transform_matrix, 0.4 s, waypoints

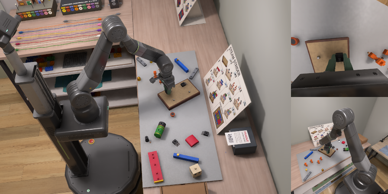R 543 103 55, 0 0 -100, -45 90 1, 21. Base. Camera 524 -1143 1548, -6 63 -77, 99 -5 -12
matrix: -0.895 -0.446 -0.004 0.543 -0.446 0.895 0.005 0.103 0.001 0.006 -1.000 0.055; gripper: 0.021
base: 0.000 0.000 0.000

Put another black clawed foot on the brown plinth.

matrix: -0.895 -0.445 -0.004 0.543 -0.445 0.895 0.004 0.103 0.002 0.006 -1.000 0.042; gripper: 0.000
